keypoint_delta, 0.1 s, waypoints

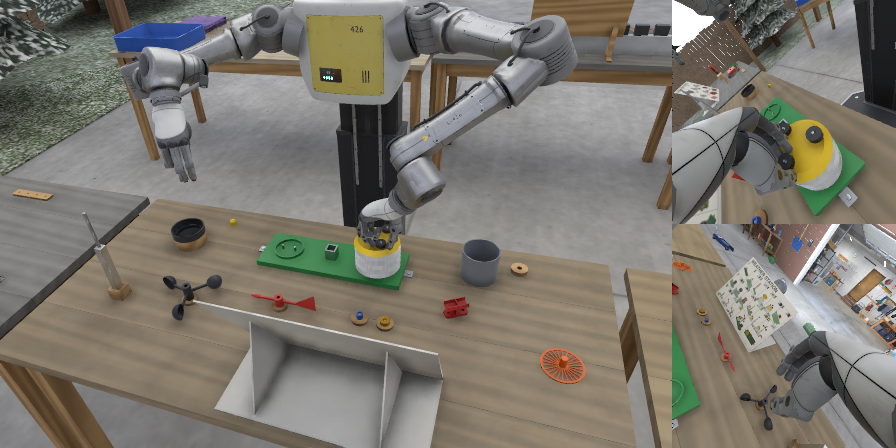R -371 525 953, 0 100 1, 19 0 -98, 33, tips 15 26 134, 25 75 135, 7 75 135, -11 44 71. L 59 727 909, 2 100 0, 85 -2 -52, 25, tips 15 -30 134, 26 -71 135, 7 -71 135, -11 -43 71. Base. Camera 847, -4 59 81, 100 7 0

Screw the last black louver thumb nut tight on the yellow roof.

R500500500500500495498500504t500500500i500500500r500500500 L500499500497501516501500484t501496500i500504500m500505500r500500500 B500500500
